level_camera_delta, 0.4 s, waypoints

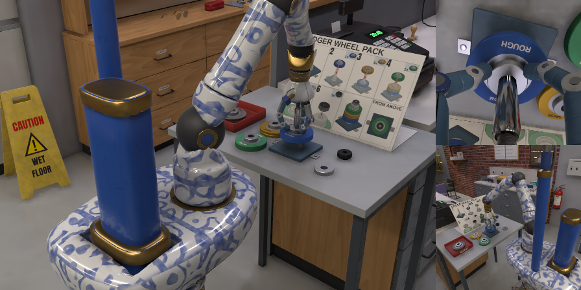R 224 646 1382, 0 100 -1, -50 1 86, 39, tips 0 -28 146, 23 13 146, -23 13 146. Base. Camera 726, -1 45 89, 100 2 0

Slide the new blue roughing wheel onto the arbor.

R500507500500500500486t500504499i494497498m506497498 B500500500
